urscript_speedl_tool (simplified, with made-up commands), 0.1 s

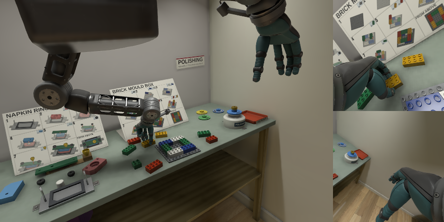R 261 76 452, 0 100 0, 87 0 50, 96, tips 15 -12 123, 21 106 124, 4 106 125, -13 107 122. L -132 407 778, 0 100 0, 59 0 -80, 28, tips 15 -25 124, 24 -68 125, 7 -68 125, -10 -41 65. Base. Camera 430, -3 32 95, 100 9 0

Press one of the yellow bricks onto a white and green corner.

right: speedl(in_tool([0.000, 0.000, 0.000, 0.00, 0.00, 0.00]), a=5)
right: rq_move(0)
right: set_thumb([0.000, 0.000, 0.000])
right: set_index([0.000, 0.000, 0.000])
right: set_middle([0.000, 0.000, 0.000])
right: set_ring([0.000, 0.000, 0.000])
left: speedl(in_tool([0.003, 0.011, -0.094, 0.00, 0.00, 0.26]), a=5)
left: rq_move(222)
left: set_thumb([0.000, 0.000, 0.000])
left: set_index([-0.001, -0.001, -0.010])
left: set_middle([0.000, 0.000, 0.000])
left: set_ring([0.000, 0.000, 0.000])
set_base([0.000, 0.000, 0.00])
